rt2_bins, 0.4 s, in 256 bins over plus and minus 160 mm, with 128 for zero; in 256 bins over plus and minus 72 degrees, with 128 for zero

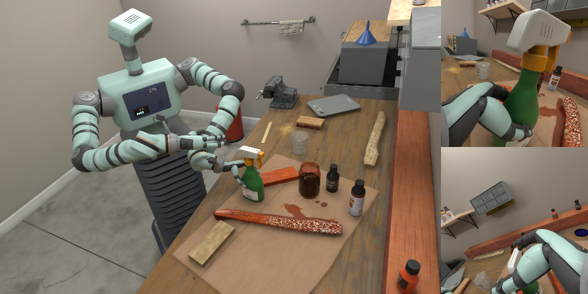R 564 92 298, -40 86 -31, 91 42 -1, 75, tips 13 -5 104, 17 82 106, 3 83 105. L 603 188 81, 81 19 -56, 21 -98 -3, 46, tips 13 -11 105, 18 -69 106, 3 -69 106. Camera 1293 -166 783, -77 29 -57, 45 88 -15

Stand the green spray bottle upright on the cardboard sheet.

0 128 128 128 128 128 128 19 128 128 128 128 128 128 128 128 128 128 128 127 128 128 128 85 128 144 130 128 116 129 128 121 129
